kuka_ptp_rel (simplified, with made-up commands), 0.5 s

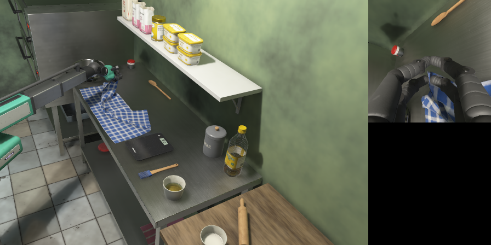R joints -78 164 165 -5 -31 146, 273 994 132, 22 83 -52, 52 -55 -66, 0, tips 18 -3 147, 18 7 147, -18 8 146, -18 -9 146. Torso joints 829. Camera 1059 -688 1039, -15 81 -56, 97 24 9

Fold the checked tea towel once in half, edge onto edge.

PTP_REL {A1 0.45, A2 3.2, A3 3.2, A4 0.25, A5 0.08, A6 -0.85}
